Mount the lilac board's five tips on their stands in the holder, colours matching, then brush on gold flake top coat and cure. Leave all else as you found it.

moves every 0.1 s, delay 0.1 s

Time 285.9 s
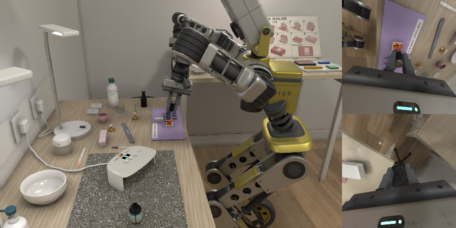C524 R509599637500600500438500422035e570575659 L498619522475597498404475492018e511540456

hold
hold
L503498500
L506496500
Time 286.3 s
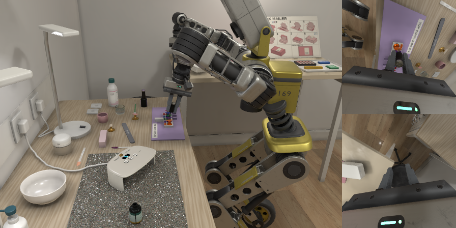C524 R509599637500600500438500422035e570575659 L498620522475597498404475492018e511540456

L508497501
L509500501
L506503501
L501505500
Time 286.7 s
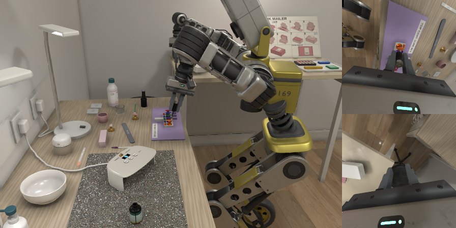C524 R509599637500600500438500422035e570575659 L502619522474597498404474492018e512539457

L497504499
L495500499
L494499499
L494499500
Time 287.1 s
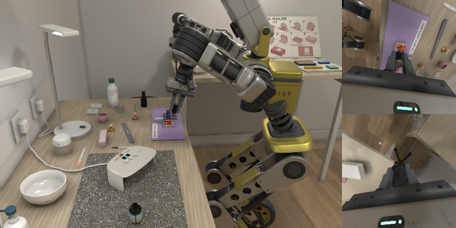C524 R509599637500600500438500422035e570575659 L500620522475597498404475492018e511540456

L497498500500500501500
L501497500
L506498500
L508501501
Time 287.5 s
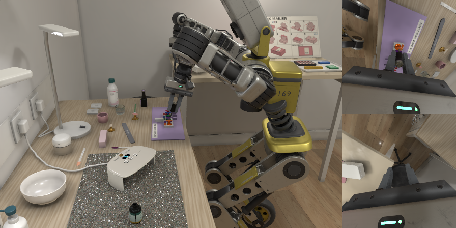C524 R509599637500600500438500422035e570575659 L500619522474597498404474492018e512540456

L506503501
L501503501
L497502500
L495500499
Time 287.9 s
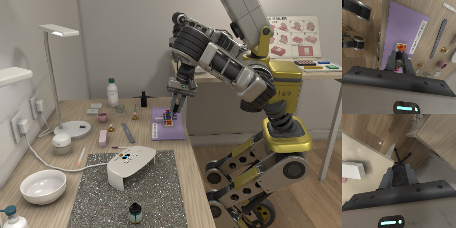C524 R509599637500600500438500422035e570575659 L501620522474597498404474492018e511540457

L494499499
L494499499
hold
L499500500
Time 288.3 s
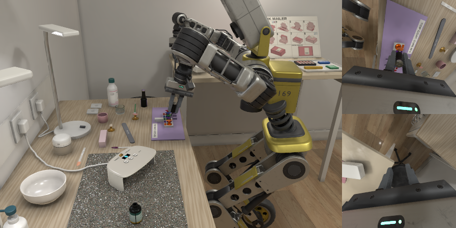C524 R509599637500600500438500422035e570575659 L499620522474597498404474492018e511540456

hold
hold
L502498500
L504496501
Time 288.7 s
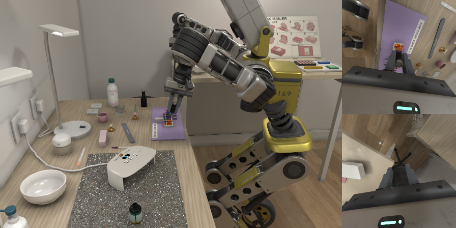C524 R509599637500600500438500422035e570575659 L499620522474597498404474492018e511540456

L506497501
L507500501
L505503500
L501505500e500498503
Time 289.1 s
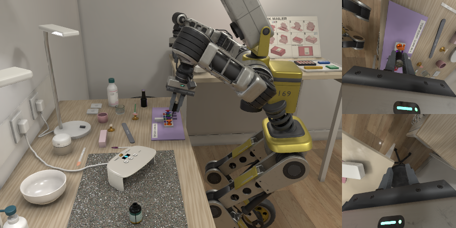C524 R509599637500600500438500422035e570575659 L502619522474597498404474492018e511540456

L497504500
L494500500
L494499499
L494499499
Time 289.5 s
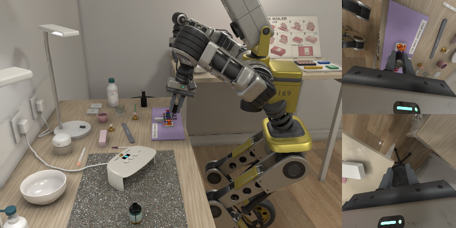C524 R509599637500600500438500422035e570575659 L500620522474597498404474492018e511539457

L496500499
hold
L500500500
hold
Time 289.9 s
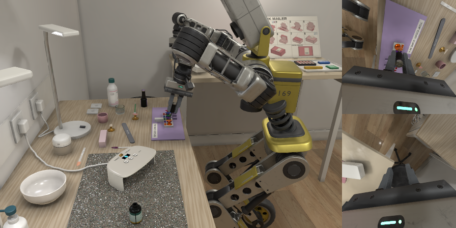C524 R509599637500600500438500422035e570575659 L499620522474597498404474492018e511540456

hold
L502498500
L504496500
L506497501
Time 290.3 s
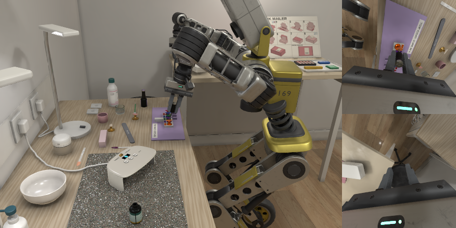C524 R509599637500600500438500422035e570575659 L500620522474597498404474492018e512539456

L507500501
L505504501
L501505500
L497503499
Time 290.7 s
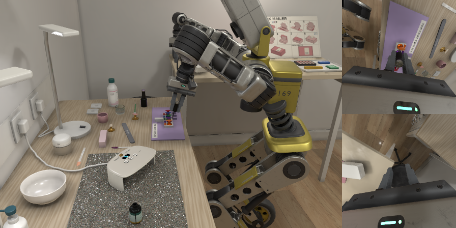C524 R509599637500600500438500422035e570575659 L502620522474597498404474492018e511539457

L494500499
L493499499
L494500499
L496500500
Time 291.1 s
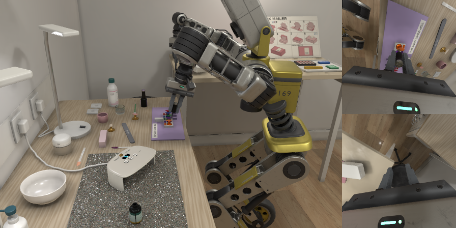C524 R509599637500600500438500422035e570575659 L500620522474597498404474492018e511540456

hold
hold
hold
L500494500
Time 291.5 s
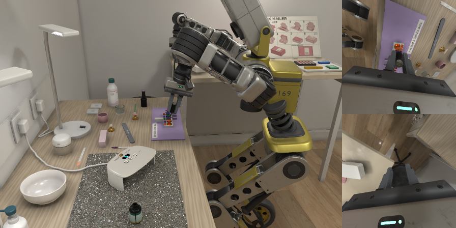C524 R509599637500600500438500422035e570575659 L499620522474597498404474492018e511540456

L500487499
L499476495
L498469487500500499500
L495476468500500498500e520500463
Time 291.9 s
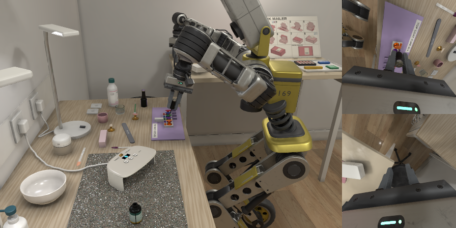C524 R509599637500600500438500422035e570575659 L499613520474597498404474492018e515538451

L492488450500500497500e524512449
L491496440500500496500e527523443
L490499438499500496500e529529446
L490500438499500497500e531532452
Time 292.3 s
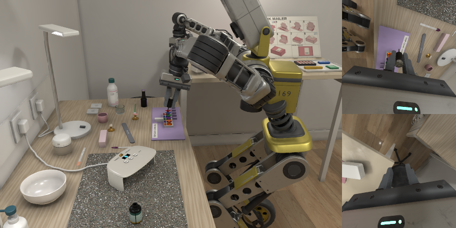C524 R509599637500600500438500422035e570575659 L494607495480598499402480492018e526547427

L490500438499500497500e532534458
L490500438499500496500e532535465
L489500438499499496500e530534472
L489500438500499497500e528531479
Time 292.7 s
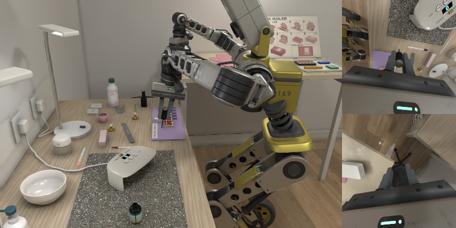C524 R509599637500600500438500422035e570575659 L490607469485599499401485492018e540562411

L490500438499500497500
L490501438499500497500
L489500437499500497500
L489500437499500496500
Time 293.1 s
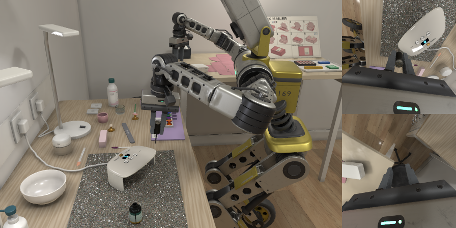C524 R509599637500600500438500422035e570575659 L485607443490599500401490492018e549573406

L489500437499499496500
L489499437499499497500
L490499437499500497500
L489499438499500497500
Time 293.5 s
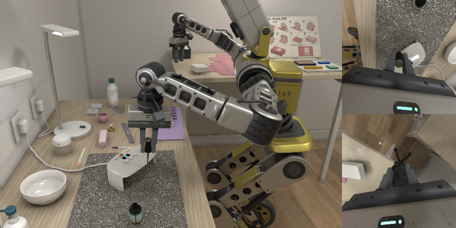C524 R509599637500600500438500422035e570575659 L480607416495600501400495492018e550576405

L489500440499500497500e489485505
L490502447499500497500e487484506
L493503456498499498500
L495509474
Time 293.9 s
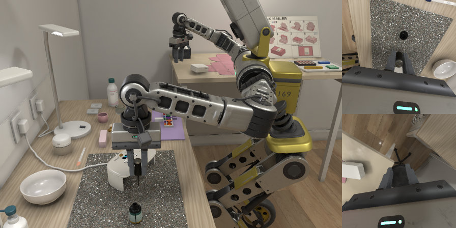C524 R509599637500600500438500422035e570575659 L477608396499600501400499492018e545571407

L497511489
L498506498499500500500
L499502500
hold
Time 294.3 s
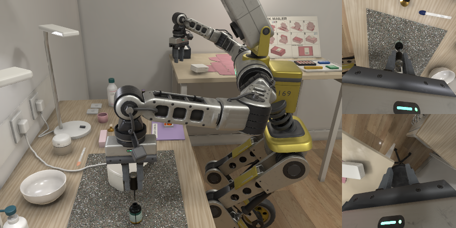C524 R509599637500600500438500422035e570575659 L476612391500600500400500492018e544571407

L500500500
hold
hold
hold
